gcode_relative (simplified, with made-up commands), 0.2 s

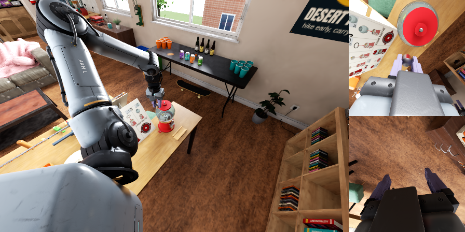R 601 -233 128, 0 0 -100, 0 -100 0, 94. L 162 630 323, 0 0 -100, 92 -38 0, 27. Base. Head 80 50. Camera 173 76 868, 11 63 -77, 98 -18 0

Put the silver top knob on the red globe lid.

T2 G91 G1 X23.2 Y28.0 Z14.0 A-0.1 B0.0 C2.0 S18.5
